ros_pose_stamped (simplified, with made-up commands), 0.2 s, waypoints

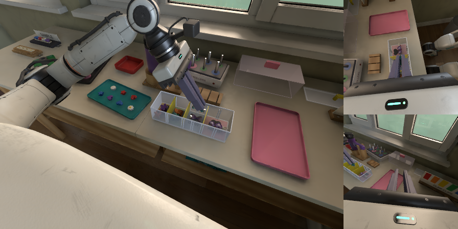R 465 -273 229, 78 45 -43, 50 -87 0, 18. L 437 83 103, 4 -57 -82, -100 -8 0, 6. Base. Head 25 52. Camera 138 32 424, 56 27 -78, 43 -90 0
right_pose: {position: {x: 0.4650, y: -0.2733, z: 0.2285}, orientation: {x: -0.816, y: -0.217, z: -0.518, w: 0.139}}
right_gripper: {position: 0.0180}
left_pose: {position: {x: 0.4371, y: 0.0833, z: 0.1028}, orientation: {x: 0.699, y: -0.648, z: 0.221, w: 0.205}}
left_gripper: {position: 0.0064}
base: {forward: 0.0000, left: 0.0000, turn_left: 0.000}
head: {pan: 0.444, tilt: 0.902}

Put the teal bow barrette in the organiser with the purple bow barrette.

left_pose: {position: {x: 0.4367, y: 0.0820, z: 0.0798}, orientation: {x: 0.699, y: -0.648, z: 0.221, w: 0.205}}
left_gripper: {position: 0.0000}
base: {forward: -0.0002, left: 0.0000, turn_left: 0.000}
